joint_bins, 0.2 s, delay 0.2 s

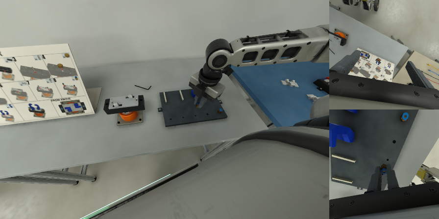R joints 104 73 -116 131 85 -78 -49, 320 -276 94, 0 0 -100, -96 -29 0, 13. L joints 2 142 16 78 141 -111 5, 325 392 495, 0 0 -100, 0 100 0, 110. Torso joints 455. Base. Head -23 54. Camera 107 -28 458, 54 -23 -81, -39 -92 0

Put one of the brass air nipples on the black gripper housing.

129 97 137 115 140 129 63 1 128 128 128 127 128 128 128 255 127 128 128 128 128 128
